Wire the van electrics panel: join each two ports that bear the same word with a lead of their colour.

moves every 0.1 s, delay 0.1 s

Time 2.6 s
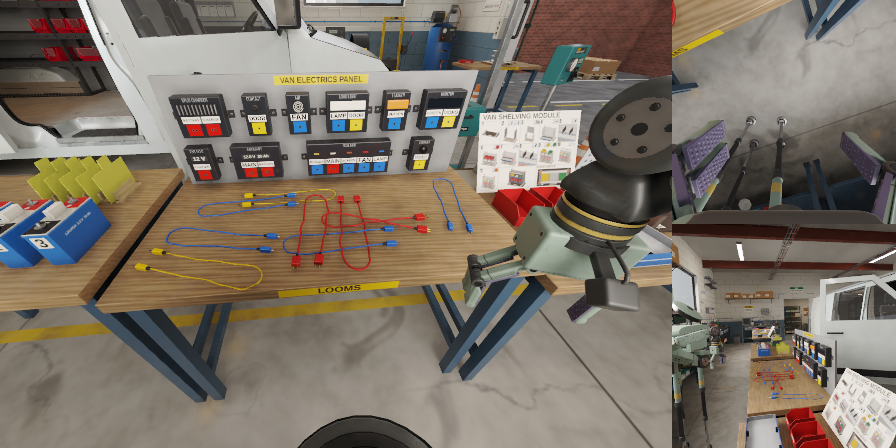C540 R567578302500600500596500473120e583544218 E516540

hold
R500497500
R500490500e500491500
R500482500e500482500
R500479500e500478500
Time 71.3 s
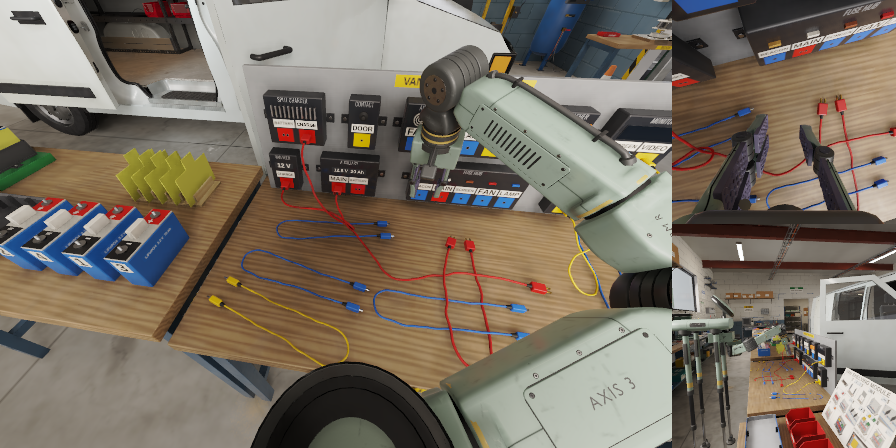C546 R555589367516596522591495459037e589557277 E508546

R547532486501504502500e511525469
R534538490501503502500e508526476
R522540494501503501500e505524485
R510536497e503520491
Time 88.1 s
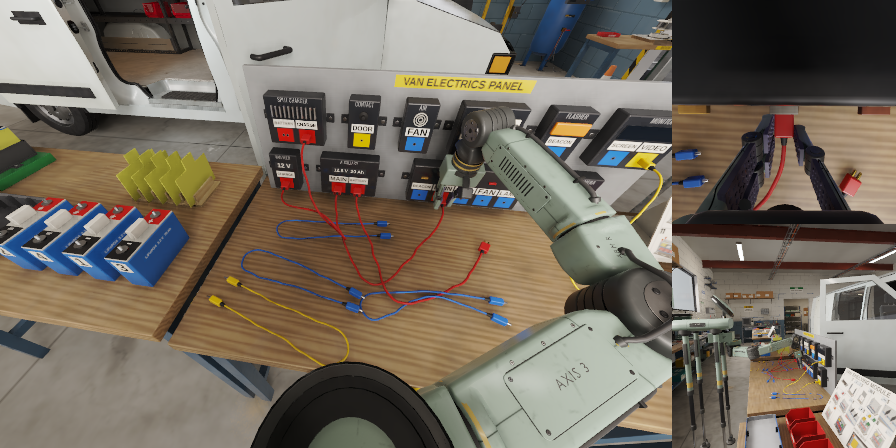C546 R579615387504597525599500486022e589572284 E508546

R502500512
R502500514504500499500e498498505
R501500511
R502500511
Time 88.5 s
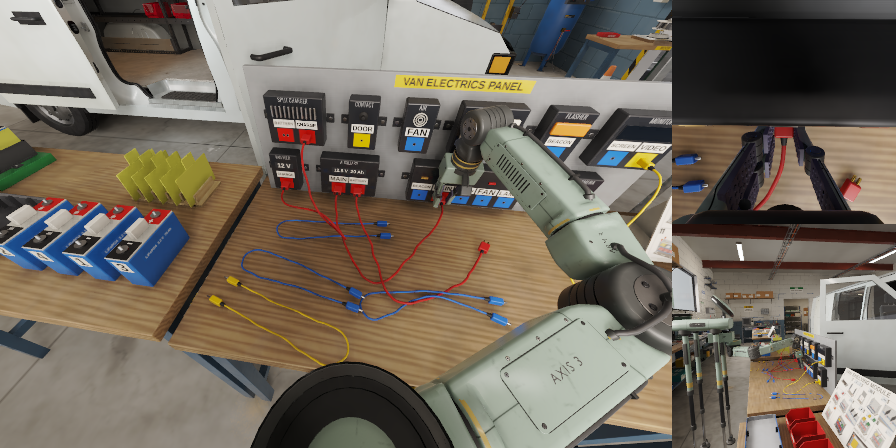C546 R579615389503597525599500486022e588572286 E508546

hold
hold
R501500506502500499500
R500500501501500500511
R500500500
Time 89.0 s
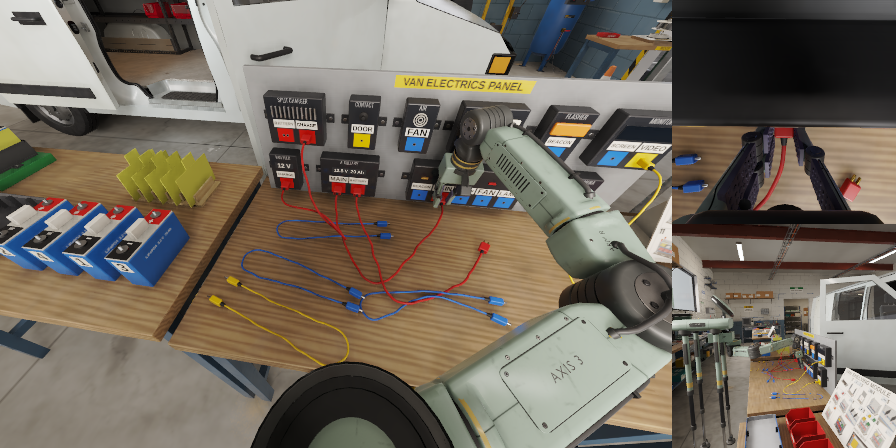C546 R579615389504597524599500486022e588571286 E508546

hold
hold
R500498499500500500503
R499489495
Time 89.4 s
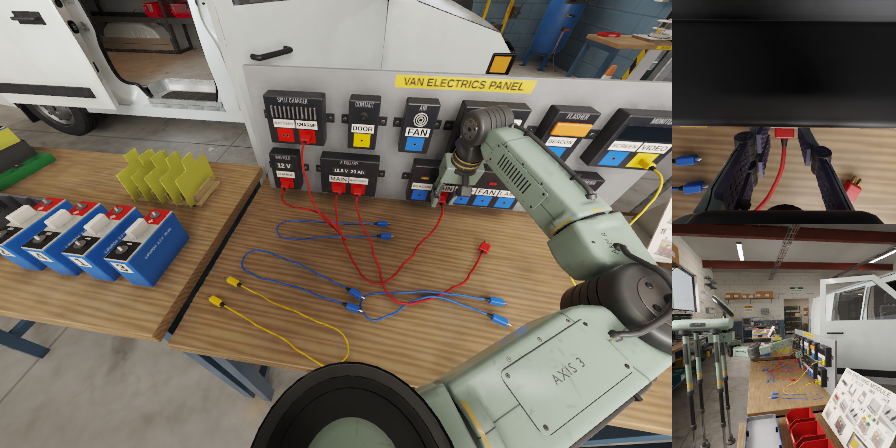C546 R579615389503597525599500486034e589571285 E508546

R499478489500501500500
R498473476500504500500e505484481
R500476463500507500500e508484469
R514483457500513500500e510490460
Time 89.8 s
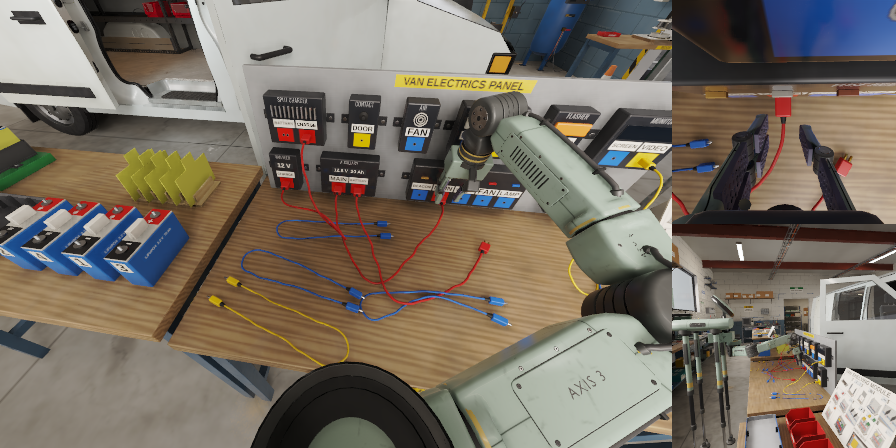C546 R578605381505597525598500482036e590567281 E508546

R529491456500518500500e509495458
R539498460500521500500e507498461
R543505464499522501500e505502465
R536517473499519501500e503505475
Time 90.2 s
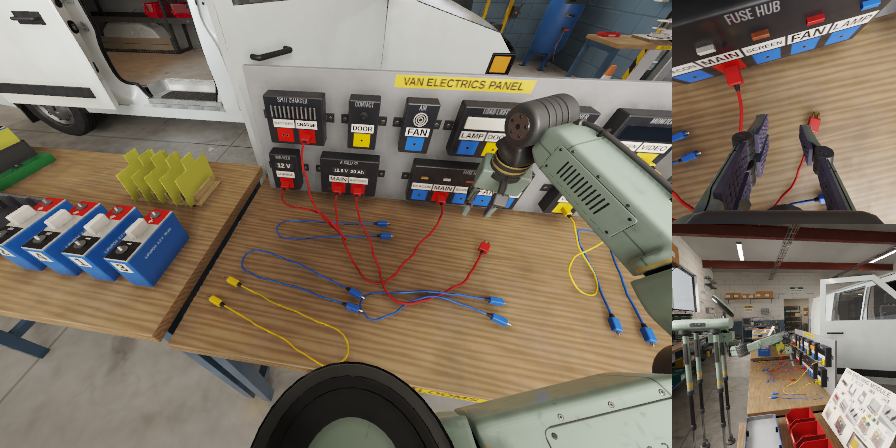C546 R591602363512596524590500456036e594565263 E508546

R527528480499515500500
R514528490500509499500
R504524497500504499500
R500514500500502500500
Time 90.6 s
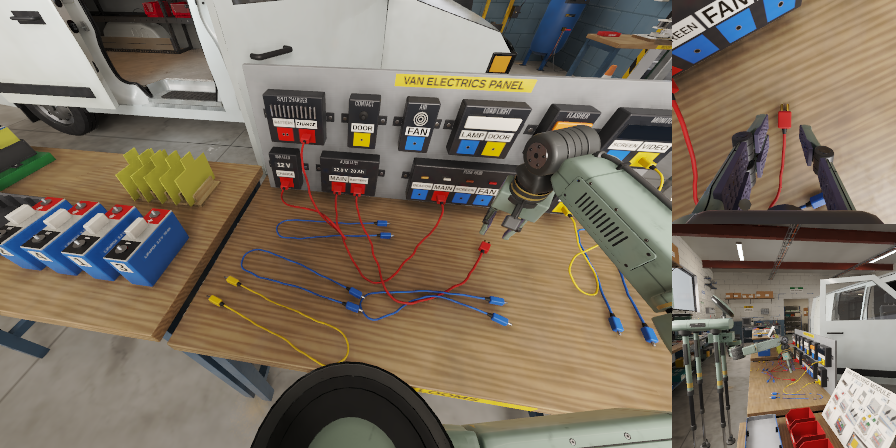C546 R601613356516597521580500440036e595568254 E508546

R500504500
hold
hold
R499508500
R499516499
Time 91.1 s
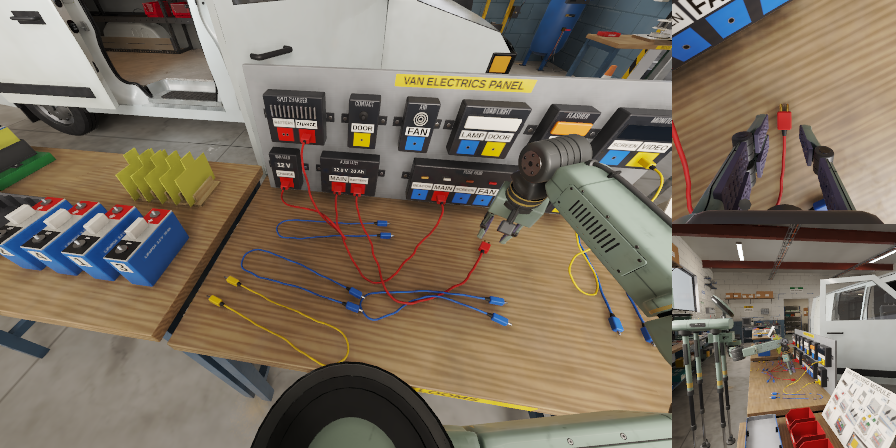C546 R601615356516597521579500438036e595570254 E508546

R500520499
R500521499500499500500e501508497
R500518500
R500514500
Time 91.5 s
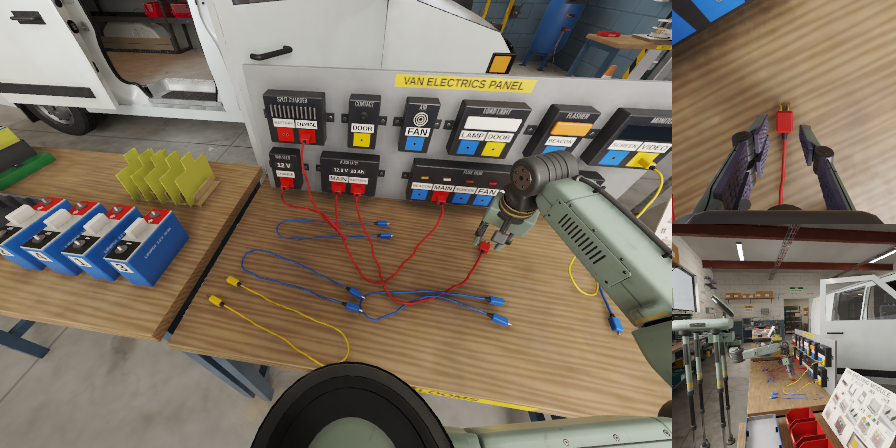C546 R601624356516597521579500439036e596575253 E508546

R499510500
R500505500
R500502500
R500502500
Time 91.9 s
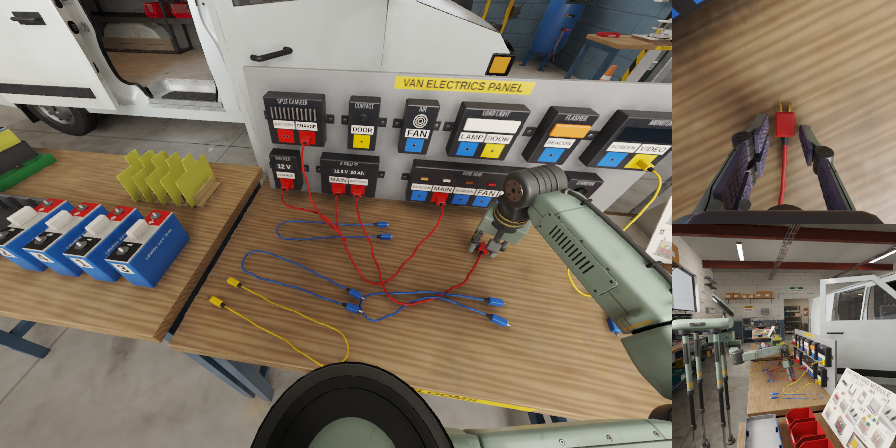C546 R601629356516597521579500439036e596578253 E508546

R500501500500500500464
hold
hold
hold
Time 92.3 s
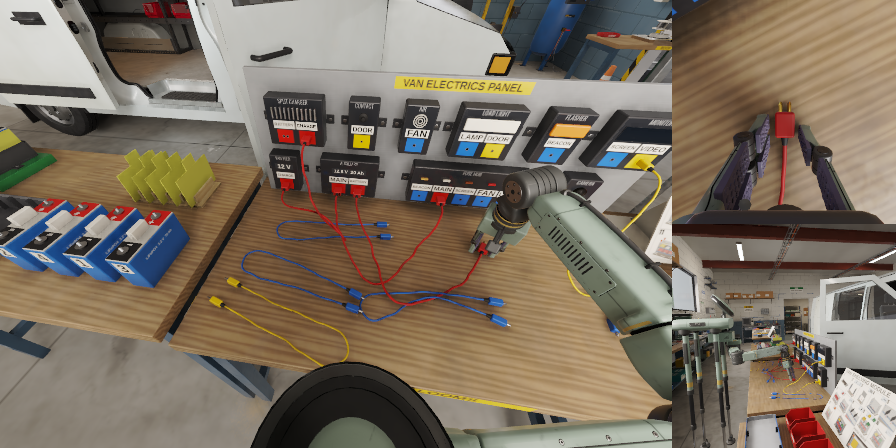C546 R601629356516597521579500439031e596578253 E508546

hold
hold
hold
hold
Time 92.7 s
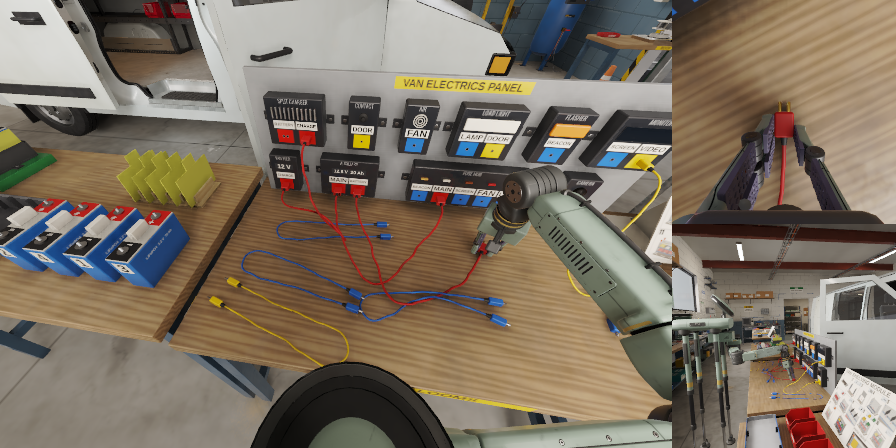C546 R601629356516597521579500439022e596578253 E508546

hold
hold
R500487500
R498473500
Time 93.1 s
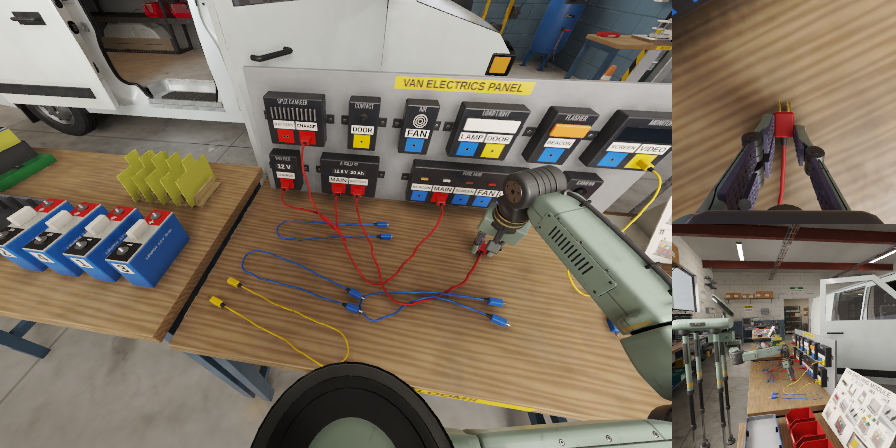C546 R601629356516597521579500439022e596578253 E508546

R492461498500499500500e498477502
R484456496500497500500e497473501
R474452494500496500500
R465455492499496500500
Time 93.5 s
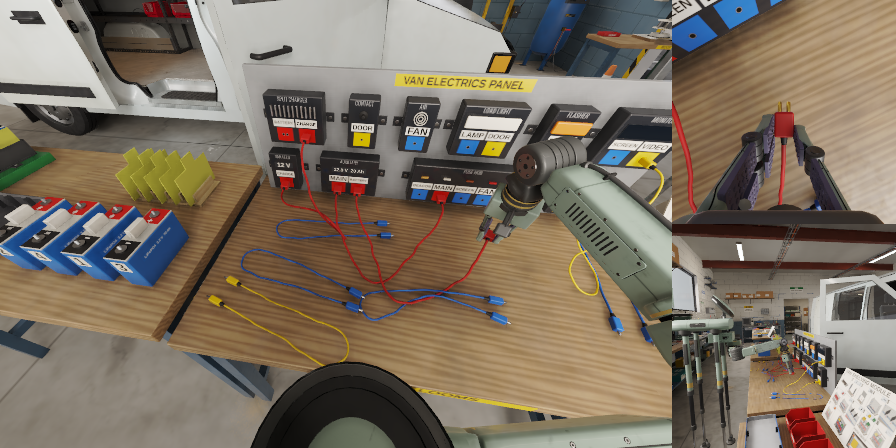C546 R597612355515596521581500441022e595568253 E508546

R456460491499496500500e496477502
R451466493500495500500e495477505
R447472495500495501500e495480509
R444477497499494501500e495483514
